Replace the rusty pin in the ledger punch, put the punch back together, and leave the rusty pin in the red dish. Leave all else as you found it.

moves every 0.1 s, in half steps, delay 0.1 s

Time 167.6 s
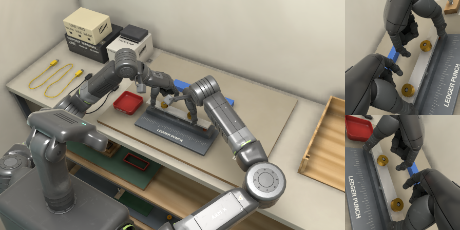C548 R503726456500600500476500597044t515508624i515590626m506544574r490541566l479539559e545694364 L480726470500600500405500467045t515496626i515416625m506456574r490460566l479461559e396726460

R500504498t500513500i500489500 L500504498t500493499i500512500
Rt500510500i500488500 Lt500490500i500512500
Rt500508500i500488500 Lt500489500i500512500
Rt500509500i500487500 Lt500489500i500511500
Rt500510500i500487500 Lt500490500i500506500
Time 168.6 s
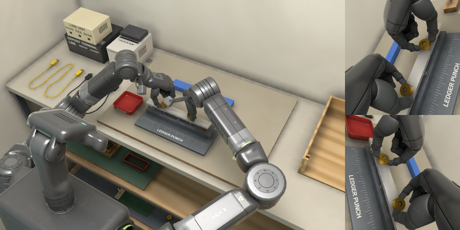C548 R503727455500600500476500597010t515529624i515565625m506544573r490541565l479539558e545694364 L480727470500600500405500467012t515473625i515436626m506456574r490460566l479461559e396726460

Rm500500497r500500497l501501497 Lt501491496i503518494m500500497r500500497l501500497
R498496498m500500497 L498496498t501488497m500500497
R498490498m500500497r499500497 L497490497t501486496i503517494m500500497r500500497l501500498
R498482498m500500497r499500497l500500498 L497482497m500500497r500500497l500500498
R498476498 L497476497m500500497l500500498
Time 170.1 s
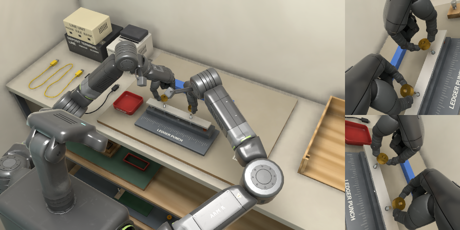C548 R505720459500600500476500597010t515529624i515564625m507545562r490542556l478541551e543691366 L482720473500600500405500467012t515475624i516440626m507455563r490459557l478459551e398721461

R553526582e464514551 L548526588t501484496r500498499
R548552567e471528543 L537552574
R539578547e483542526 L523576558
R530590526e496546511 L511590541
R521586514e501544504 L504586526
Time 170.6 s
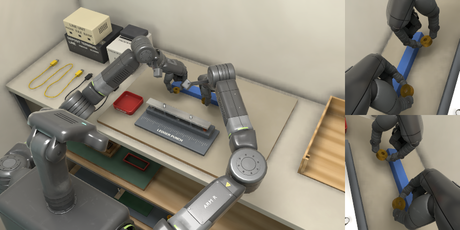C548 R517732476500600499475501597010t515529624i515564625m507545562r490542556l478541551e536697377 L491732492500600499405500468013t515475624i516440626m507455563r490457556l478459551e406720459

R513568503 L499570513
R506552501 L497554507
R502538500 L498538502
R500528498 L500526500
R500514498t503513497r499501499l500501500 L500512498
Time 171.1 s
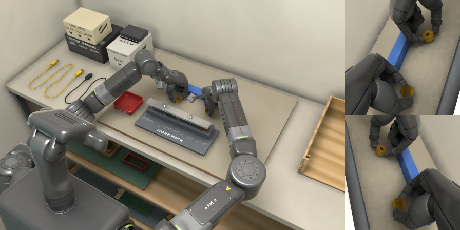C548 R519747477500600500476500597010t515529624i515564625m507545562r490542556l478541551e536706377 L492747495500600500405500467013t515475624i516440626m507455563r490457556l478459551e404729457

hold
R500502498 Lt502485497
hold
hold
Rt501507498i501494498 L498504498t500492499i501508498
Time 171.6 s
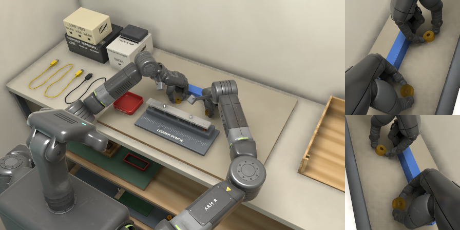C548 R519747477500600500476500597010t515529624i515564625m507545562r489543556l478542551e536706377 L492747495500600500405500467013t516475625i516440626m507455563r490457556l478459551e404729457

R500504498t500499500i500499500 Lt499500500i500500501
Ri500501500 Lt500501500i500499500
Rt500498500i500502500 L500506498t500501499i500498499
Rt500498500i500503500 Lt500501499i500497499
Rt500497500i500503500 Lt500502499i500496500
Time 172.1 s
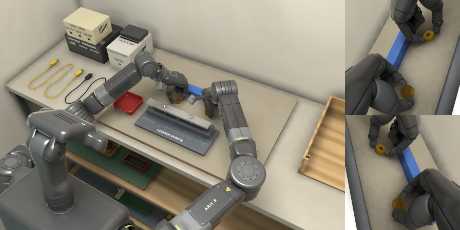C548 R519747477500600500476500597012t515528624i516566625m507545562r489543556l478542551e536706377 L491747495501600500405501467016t516478624i516440625m507455563r490457556l478459551e404729457

Rt500489500i500510500m500499504r500499504l501498502 Lt500507500i499485500m500502503r500502504l500500502
Rt500481500i500519500m500498507l500499503 Lt499514500i499477500m500501503r500501503l500501503
Rt500479500i500521500m500498508r500498507l501498506 Lt499518500i499471499m500501507r500502507l501502506
Rt500482500i500518500m500499507l500499503 Lt500517499i500476498m500500506r500500504
Rt500489500i500513500m500500505r500500504l501498504 Lt500512499i500483498m499500506r500500504l500500503
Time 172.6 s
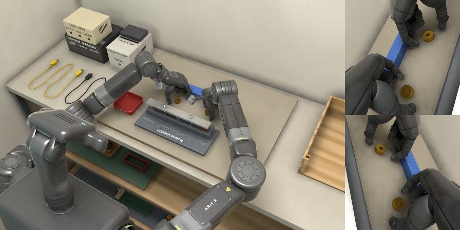C548 R519748477500600500476500597040t515508624i516584625m507543571r490541562l478540556e536706377 L492747494500600500405500467043t515493624i515413624m507456569r490459562l479461556e404729457

Rt499496500i499508500r500500502l501499503 Li500501500m499500505r500500502l500500502
Rt499503501i499500501m499501502r500500503 Li500509502r500500502l500500502
Rt500511500i500490500m500501500r500499501 Lt500502500i500511502m500500502l501501502
Rt501517500i501484500m500500497r500500497l500501498 Lt500499500i500506501r500501502
Rt501518499i501482499r500500497l501500497 Lt500493501i500506501
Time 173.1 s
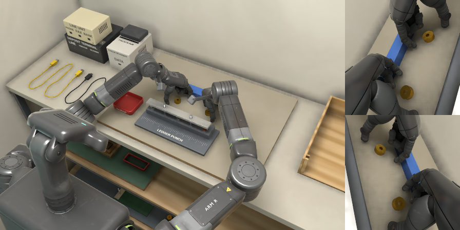C548 R519747477500600500476500597041t515508624i515585625m506544574r490540565l479539559e537706377 L492748494500600500405500468051t515500623i515413625m506456574r490459564l479461559e404729457

Rt501515499i501485499m500500497r500500497 Lt500492501
Ri500491499m500500497r500500497l501501498 Lt500493501
Rt500502500i500499500m500500497l501501498 Lt500495500
Rt500498500i500504500m500500497r500500497l500500498 Lt500495500
Rt500496501i500506501m500500497r500501497l500500498
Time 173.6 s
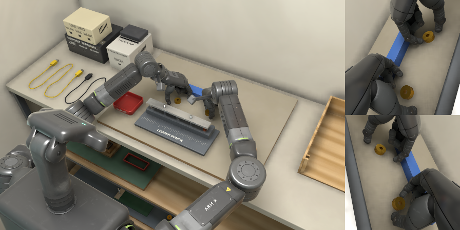C548 R519747477500600500476500597019t515522624i516570624m507543568r490541560l479540554e536706377 L492747494501600500405501468042t515492624i514414626m506456574r490460566l479461559e404729457

Rt500495501i500507501m500501498r500501498l500501499 Lt500496500
Rt499494501i499507501m500501500r500501500l500501500 Li501503500
Rt500494500m500500502r500500502l500500502 Lt501490500i501509500m500500497r500500498l500499498
Ri499505500m500500503r500500503 Lt501485499i501515499r500500497l500500497
Rt500495500m500499503r500500503l501499503 Lt501485499i501515499m500500497l501500497
Ri500505500m500500503 Lt500487498i501515498m500500497r500500497l501500498
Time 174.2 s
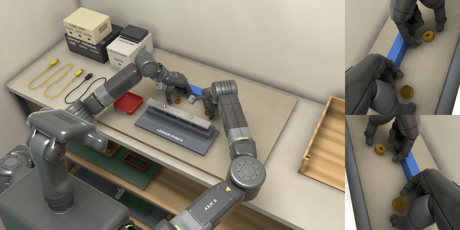C548 R519747477500600500476500597027t515517624i515575625m507544568r490541560l478540555e536706377 L492747494501600500405501467032t515485624i515419626m506456572r490460564l479461558e404729457

Rr500499502 Lt500492499m500500497r500500497l501499498
Rl500500501 Lt499512501i499492500m500500504r500500502l500500503
Rm500500501 Li499486501m500500502r499499504l500500504
R500492498r500500501l500500501 L498490498t499515501i499484501m500499503
R500470498t500497500m500500501 L498472498t500512500i500489500m500500502r500500502
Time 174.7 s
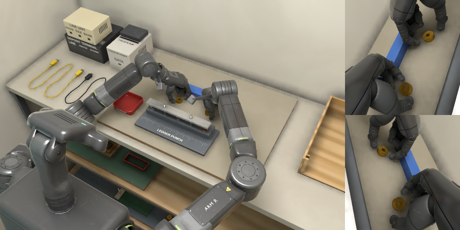C548 R519747477500600500476500597029t515516624i516577625m506544571r490540563l479539557e536706377 L492747494500600500405500467029t515482624i515421625m506456572r490459565l479461559e404729457

R499440494 L495442497t500505500i500496500
R499412486t500497500i500502500m500500503r500500502l500500502 L489414494t500501500i500503500
R501416477502508510500t500498500e513460483 L482416492492492493500t500498500i500505500
R505440474504524528500r500500502 L475440491478480484500
R508468472506536544500 L470464492468470474500e461516507
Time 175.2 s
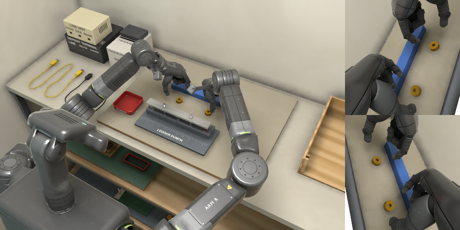C548 R519731474496600501479498598035t515512624i515581625m506544574r490540565l478539559e539699374 L489732493503600497407502464037t515489624i515417625m506457574r490460566l479461559e403722459

R510478469507540552500 L466476493462464469500
R508480463507540552500 L461480490460462468500
R508484461507542550500 L458486487460462466500
R507488459507542550500 L458486487460462468500
R507490457507542552500 L458488485460462468500
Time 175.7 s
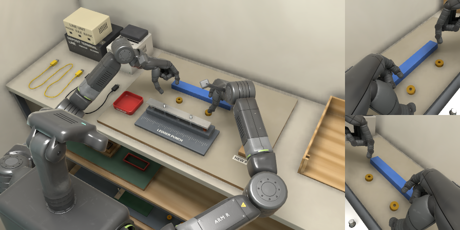C548 R520726467458590515517491598035t515512624i515581625m506544574r490540566l478539559e549705358 L481726490534590471424508436036t515488624i515418625m506457574r490460566l479461559e390734459

R505492456507540552500 L459490482460462468500
R501494459507540550500e525516427 L461498480460464468500
R493500452505534542500 L459504472467470472500
R483508442502520526500 L456510459480484484500
R476514440501508512500 L459512452492494493500
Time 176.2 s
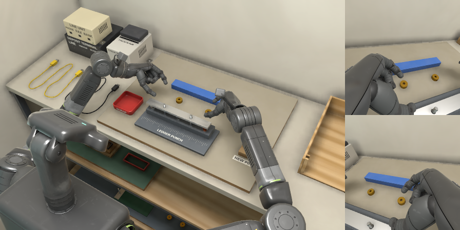C548 R520724458436568537548498588035t515512624i515581625m506544574r490540566l478539559e554708343 L474724486563567461446502416036t515488624i515418625m506457574r490460566l479461559e380746454

R476516448 L467516454
R480514466 L480514467
L492508483
R497502497500500500500
hold
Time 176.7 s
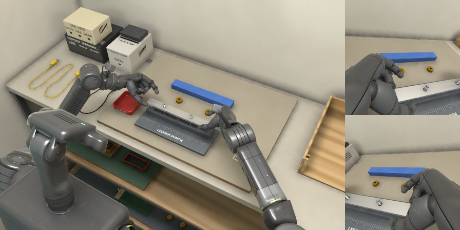C548 R515727448434564540551500586035t515512624i515581625m506544574r490540566l478539559e556710333 L467727477566564461449500414036t515488624i515418625m506457574r490460566l479461559e372752450

hold
R498518498t500503500i500497500 L498516498t500498500i500503500
R498532498t500509500i500491500 L500532498t500492500i500509500
R500532498t500513500i500488500 L500532498t500489500i500512500
R500516498t500511500i500489500 L500516498500500500500t500489500i500512500
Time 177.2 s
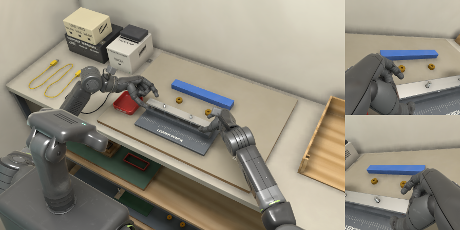C548 R515731448434564539551500586024t515519624i515574625m506544574r490540566l478539559e556712332 L467731477566564461449500414026t515482624i515426625m506457574r490460566l479461559e371754448

Rt500510500i500489500 Lt500491500i500512500
Rt500509500i500490500 Lt500491500i500511500
Rt500500499i500499500 Lt500491500i500505500
Rt501511497i502489497m500500498r500500498l501500499 Lt500497499i501505498
Rt502522492i504478491m500500497r500500497l501500497 Lt502486496i503517494m500500497r500500498l500500498
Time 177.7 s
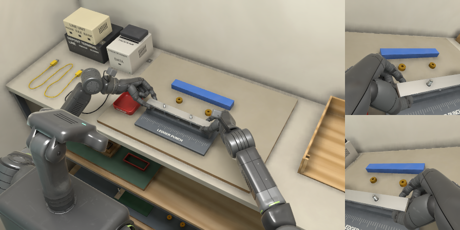C548 R515732448434564540551500586013t515526624i516566625m507544574r490540566l479539559e556712332 L467732477566564461449500414013t515474625i515434626m506457574r490460566l479461559e371755448

Rt503528489i505473488 Lt503476491i505528488r500500497
Rt503527490m500500497r500500497 Lt503471489i505529488m500500497l500500497
Rt502529489i500472488m500500497r500500497l501500498 Lt503470489i504529488m500500497r500500497
R498494498t503530489m500500497l501500498 L500496498m500500497r500500497l501500498
R498492498t506529489m500500497r500500497l500500498 L500490498m500500497l501499498
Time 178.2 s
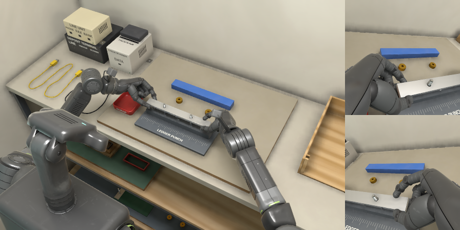C548 R515731448434564540552500586008t514530623i527561624m507544570r490540561l479539556e556712332 L467732477566564461449500414012t516473624i516437625m506456570r490460562l479461556e371755448

R502488498t509527490i496474488m500500497l500500498 L498484500i505529487m500500497r500500497l501499498
R502482498 L498478500
R503474497t509526490m500500497r500501497l500501498e500482502 L498472500m500500497r500500497l500500498
R502470498t502525490i505474489m500500497l500501498 L498468500
R502462498 L498464498m500500497r499499498l500500498
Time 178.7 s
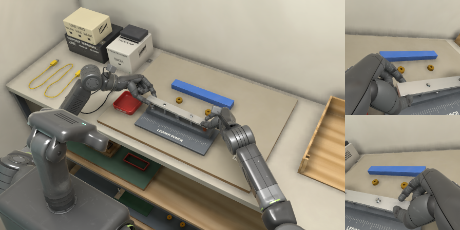C548 R515726448434564540551500586003t518533623i516560624m507544565r490541558l479540552e556710333 L467726477566564460449500414012t516473624i515436625m506456565r491460558l479460553e372752450

R500464498 L498466498
R500476498m500501499r499501499l500501499 L498476498
Rt500523491i504478490 Lm500499499r500499499l500499499
Rt500520492i504480491
Rt500518493i503482492r500502499
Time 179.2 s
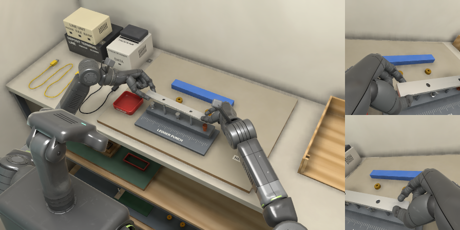C548 R515722448434564540552500586003t518534623i518559625m507545563r490542556l478541551e556708333 L467722477566564461449500414012t515473624i515437625m506456563r490459557l479459552e374749452

Rt500516494i500483493 Lr500499499
Ri499484493
R500500502 L501500504
R515500523 L514500528
R532500550t502516494 L531500555
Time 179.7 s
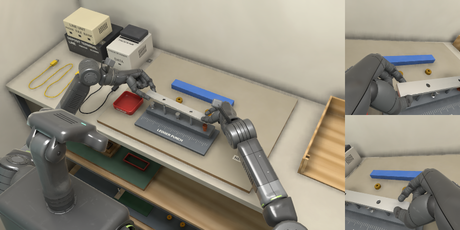C548 R516722450434564539551500586004t515533623i516559625m507545563r490543556l478541551e556708335 L468722479566564461449500414012t515473624i515437625m506455563r490458556l478459551e375748452

R545504574t502517494 L546508578
R549514581i503483493 L550518585
R545536574t502519493i503482492e483514561 L546542576500500500500
R538558559500504498500i503481492 L536564562500502500500
R525572539t502520492 L526578541
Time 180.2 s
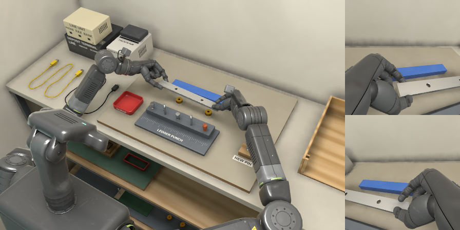C548 R526727466434564539551500586004t515533624i516559624m507545563r490543556l478541551e553710347 L479728496565564459448499415012t515473624i515437625m506455563r490458556l478459551e384744455

R515570521500504500500 L516576527502502500500
R508558508 L507564513
R505544503 L503550505
R502532500 L498534502
R500524498 L498526500
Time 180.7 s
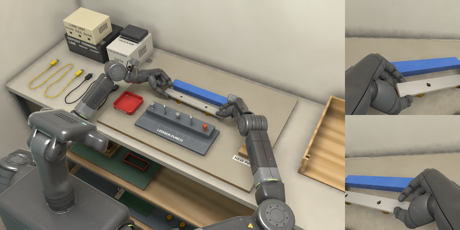C548 R529741471435564540553500585004t515533623i516559625m507545563r490543556l478541551e551717352 L482744501564564459446500416012t515473624i515437625m506455563r490458556l478459551e387749452

R500512498
L498504498
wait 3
R500502498t502517494i503484493m500500501r500500501 L498500500t502485496i503516495
R500500498t501504498i501497498m500498503r500500503l500499501 L498502500t499500500i500501500
Rt500490501i500512501m500497507r500499505l501498505 Lt500501500i500499500
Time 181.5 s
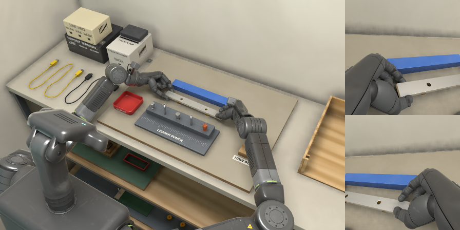C548 R529743471435564541553500585004t515533623i516559624m507545563r490543556l478541551e550719352 L482746501564565459447500415013t515473624i515436625m506455563r490458556l478459551e387750451

R500498498t500485501i499517501m499499510r500498505l501498508 Lt500501500i500498500
Rt499483501i499518501r500498504 Lt500501500i500498500
R498494498i499509500r500499502 L500496498t500502500i500498500
R498482498t500496500m500501502r500500502l500500502 L500478498t500508500i500491500m500501504r500500503l500501501
R499468496r500500502 L501454496t500508500i500490500m500502507r500501504l500502505
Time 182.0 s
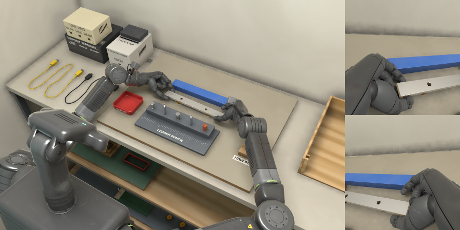C548 R529742471435564540553501585029t515516624i515577625m506543574r490541563l479539559e550718352 L482746501564565459447499415019t515478624i515431626m506456564r490458556l478459551e387750451

R504450491t500501500i500499500 L505426493t500506500m500501509r500502507
R510444481r500500502e509470486 L511414485502502500500t500502500
R522452462502500502500 L531420464505512505500m500499504r500500504
R535466445r500499501 L553440443510522510500m500500502r500500502l501500502
R543482435503498503500r500499501 L570460429513528513500m500500502r500500502
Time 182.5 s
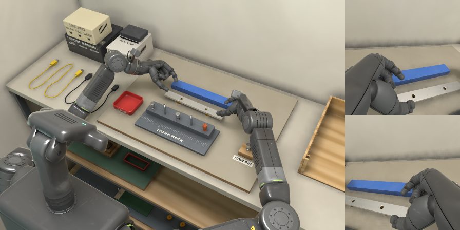C548 R534731464435564541553500585028t515517624i515576625m506544574r490541565l479539560e553714346 L487728495559568457441501419028t515483624i515423626m506456573r490459564l478461556e393740456

R544488433 L575476422515530513500r500500502
R544494431501498504500 L574486420515530513500r500500502l500500502
R544492431501498504500 L574488420515528513500
R544494431503498503500 L573486422515528513500
R544494431503498503500e505496438 L572486420513528513500
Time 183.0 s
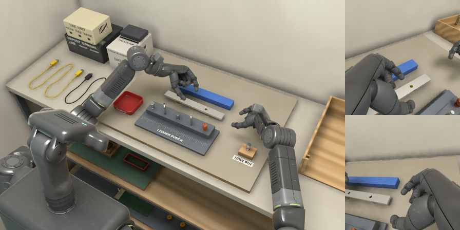C548 R545729448432561541552500585028t515517624i515576625m506544574r490540566l479539560e556715330 L505724476539580454422502437028t515483624i515423626m506457574r490459566l479461559e409731454

R540500432e501498440 L570490417513530513500
R532504433500498502500e500500443 L561496415515528513500
R520514442500498502500 L531510419510520508500
R512518452 L500522428
R502518465 L482526447
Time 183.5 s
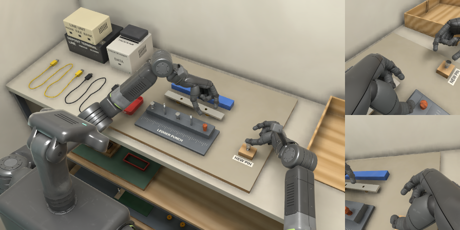C548 R552731433431559541551500586028t515517624i515576625m506544574r490540566l479539560e556715318 L517725457523586455412499453028t515483624i515423626m506457574r490459566l479461559e421726450

R498516474 L478522464500500500500
R498510484 L485514479
L492504492500500500500
L498500498
hold
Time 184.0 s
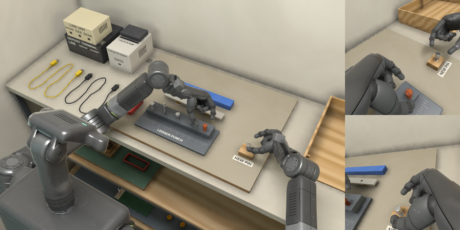C548 R553733429431559541551500586028t515517624i515576625m506544574r490540566l479539560e555716312 L514728451523587456412499453028t515483624i515423626m506457574r490459566l479461559e418733450

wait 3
R496500501 L496498499
hold
R496498499
L496500501
R498498498
hold
R492510502t500505500i500495500 L499510496t500494500i500507500
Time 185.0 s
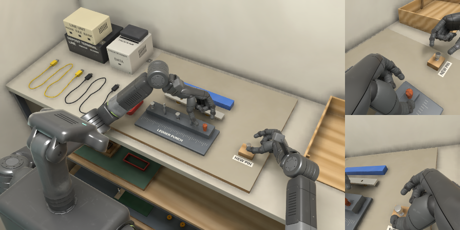C548 R553733429431559541551500586028t515517624i515576625m506544574r490540566l479539560e555716312 L513728451523587456412500453028t515483624i515423626m506457574r490459566l479461559e418733450

R485528507t500511500i500489500 L502528491t500489500i500512500
R483534508t500511500i500489500 L504534489t500488500i500513500
R489524505t500510500i500489500 L501522494t500489500i501514500
R494510501t500510500i501490500 L499508496t500490500i500507500
Rt500501500i500498500 L498502498t500497500i501506499
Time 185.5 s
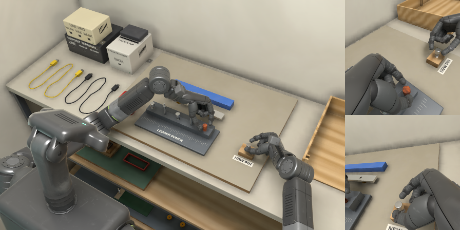C548 R551739430431559541551500586011t515528624i515565625m506544574r490540566l479539560e555718313 L514734450523587456412499453010t515471624i515437626m506457574r490459566l479461559e417736449

Rt501507498i501492498m500500498r500500498l500500498 Lt500501500i500503499
Rt500502499i500496499m500500499r499500500l500500499 Lt500496498i501510497m500500499r500500499
Rt501509497i502490497m500500498r500500498l500500498 Lt501487496i502514496m500500497r500500497l500500497
Rt501515496i502485495m500500497r500500497l501500497 Lt502482494i503517494l501500497
Rt502516495i503485494 Lt502482494m500500497r500500497
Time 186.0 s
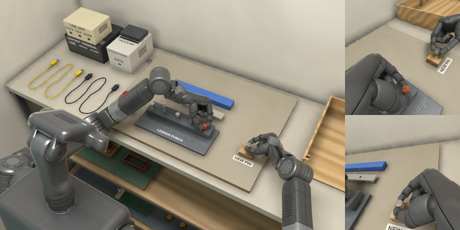C548 R550739430431559541551500586004t515532624i516559625m506544573r490540564l478539558e555718313 L514734450523587456412499453004t515469624i516443625m506457573r490459564l479461558e417736449

R498498498m500500497r500500497 Lt502482494i503516494m500500497r500500497l501499498
R498496498m500500497r500500497l501501498 L498496498m500500497l500500498
R498490498m500500497l501501498 L498492498m500500497r500500497l500500498
R498482498m500500497r500500497l500501498 L498484498i502517493m500500497r500500497l500500498
R498476498 L496476499
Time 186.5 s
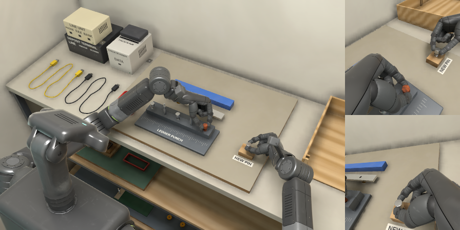C548 R550739430431559541551500586003t515533624i517558625m506544568r490540560l479540555e555718313 L514733450523587456412499453003t515468624i517443626m506456569r490460561l479460555e417736449

R498468498m500500497r500501498l500500498 L496468499m500500497r500499497l500499498
R498462498 L498462498
R498466498 L498466498e504476507
Rt502516495m500501498r499501499l500501499 Lt503483495m500499498r499499499l500499499e499484506
hold
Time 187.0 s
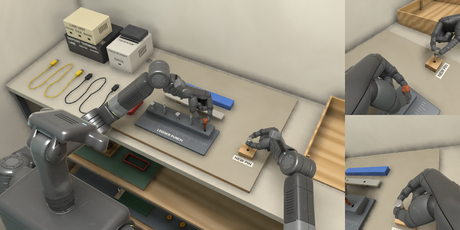C548 R551731430431559541551500586003t515533624i517558625m506544565r490541558l479540552e555715313 L514726449523587456412500453003t514468624i516443626m507456565r491459557l479459552e418731450

R496500501
Rm500500499r500501499l500501499 Lm500499499r500499499l500499499
R498496498 L498492500
R498482498 L498462500
R496466499 L492432502502502498500
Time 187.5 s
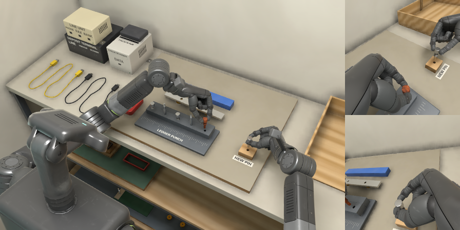C548 R550731430431559541551500586003t515533624i517558625m506545563r490542556l478542551e555715313 L514725450523587456412499453004t515468624i516443626m507454563r490457556l478458551e419729451

R485456505502500500500 L464424514502504498500
R474454510 L433442531500506500500e459466529
R459466519e503484514 L408468545500508500500e429480538
R448482524 L397486552500508500500e420498534
R441494528 L393498552498510498500e422512526
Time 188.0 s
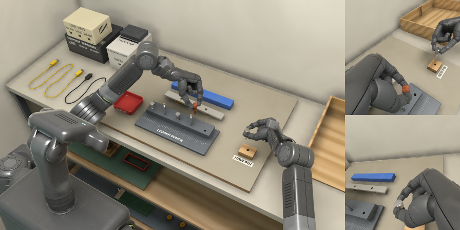C548 R545722433431559542551500586003t515533624i517558625m506545563r490542556l478542551e556712316 L501711456522587455410500457004t515468624i516443626m507454563r490457556l478458551e408722457

R439498528 L391502553498510498500
R441500528 L393500552500510500500
R440502526 L393500552500510500500
R442500525 L393498552500510500500
R443502527 L393502554498510500500
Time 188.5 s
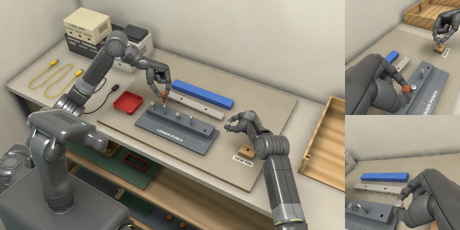C548 R531722440431559542551500586003t515533624i517558625m506545563r490542556l478542551e556712323 L475711470519586453407501464004t515468624i516443626m507454563r490457556l478458551e390725461

R444502527t503516495i501486495r500501500 L393502554498510500500
R446502524 L395504552500510500500
R453504521 L397518552500508500500
R460510515 L402536548500508500500e426500498
R474516510e499500515 L421552542t504482494i503516494e431506495
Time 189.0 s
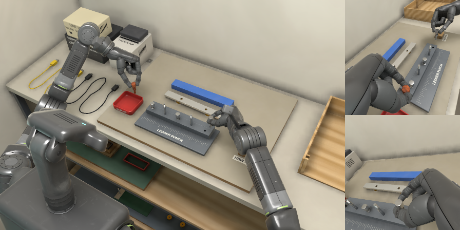C548 R518723447431559542551500586003t516534624i516559625m506545563r490543556l478542551e556712330 L449714483515586451404501472004t515468624i516443626m507454563r490457556l478458551e374725462

R485520505e499500506 L442556533e447514491
R492520502 L462550521
R496520499 L472538514
R498514498 L485520505
L492508502
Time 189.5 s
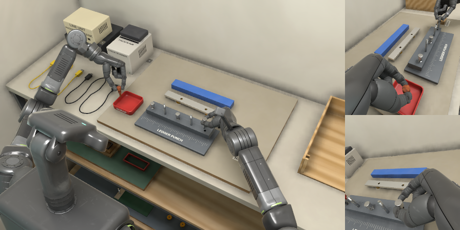C548 R515727448431559542551500586003t516534624i516559625m506545563r490543556l478542551e556713331 L437726490515586451404501473004t516468624i517443626m507454563r490457556l478458551e366729460

hold
hold
hold
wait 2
R502498498 L503498495
hold
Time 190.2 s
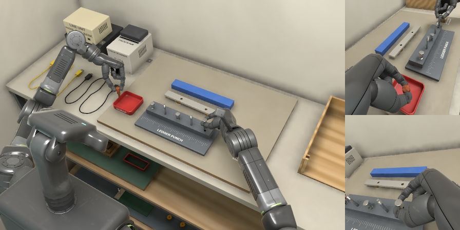C548 R515728448431559542551500586003t516534624i516559625m506545563r490543556l478542551e556713331 L436726491514586451404501473004t516468624i517443626m507454563r490457556l478458551e365729460

Rt501515495i503485494
hold
L498500498
hold
R499502496 L505508505504500501500
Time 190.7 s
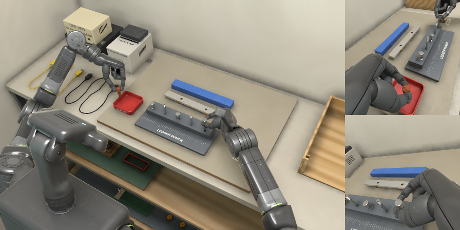C548 R515728448431559542551500586003t516534624i517559625m506545563r490543556l478542551e556713331 L437726490514586451404501473004t516468624i517443626m507454563r490457556l478458551e366729460

R503504497 L516520517511500506500
R503506497 L523530521518498508500
R504508499 L523534521520498508500
R500508498 L517534513522500505500
R498508498 L510534500524500505500
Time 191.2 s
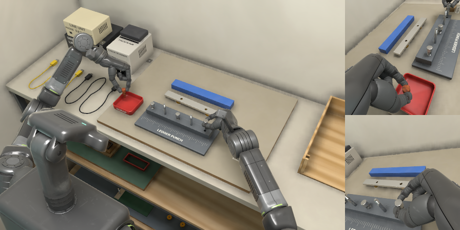C548 R516729448431559542551500586003t516534624i517559625m506545563r490543556l478542551e556714331 L441733496510592463404500473004t516468624i517443626m507454563r490457556l478458551e368729460

R498508498 L506530489522500505500
R497508497 L501520485517500504500
R500506498 L502512489
L499506494504500501500
L500502498
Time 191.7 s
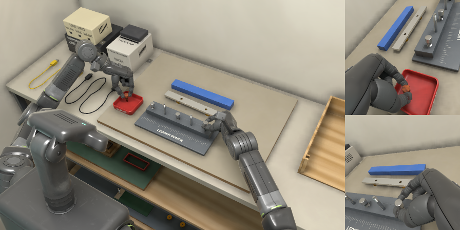C548 R516731448431559542551500586003t516534624i517559625m506545563r490543556l478542551e556714331 L442738494507596474404500473004t516468624i517443626m507454563r490457556l478458551e365732459

hold
hold
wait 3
L498502498
hold
hold
